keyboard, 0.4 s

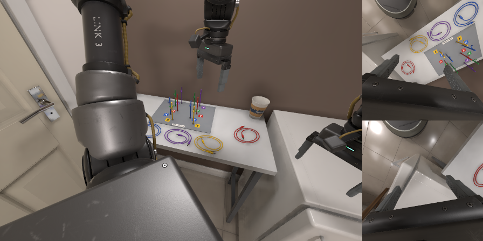R 376 343 209, 0 100 0, -48 0 88, 110. L 98 208 472, 0 100 0, -48 0 88, 110. Camera 1321, 0 63 77, 100 0 0

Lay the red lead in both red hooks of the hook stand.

R> f9 L> f9
